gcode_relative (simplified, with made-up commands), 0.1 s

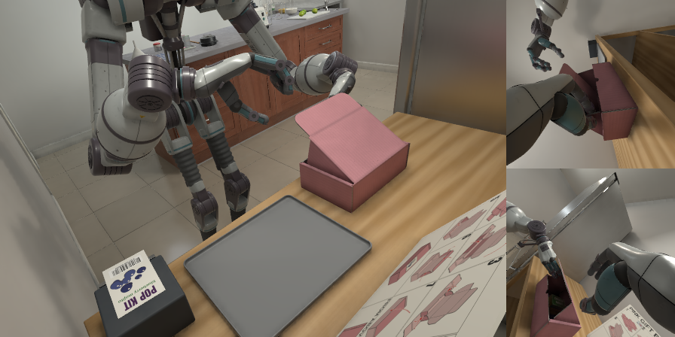R 645 -135 1120, 47 52 -71, 21 72 66, 58, tips 21 17 153, 30 95 155, 6 96 155. L 708 123 983, 91 -14 -39, 7 98 -19, 0, tips 21 -47 152, 29 -65 154, 6 -68 154. Base. Camera 1120 -558 1363, -68 49 -54, 65 75 -14

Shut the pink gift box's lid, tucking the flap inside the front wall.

T1 G91 G1 X3.1 Y12.1 Z5.2 A2.2 B3.1 C0.3 S62.8
T1 M100 (thumb) -0.1 1.5 0.0
T1 M100 (index) 0.0 -1.4 0.0
T1 M100 (middle) 0.0 -1.4 0.0
T2 M100 (index) 0.2 1.6 -0.8
T2 M100 (middle) -0.1 0.8 -0.9
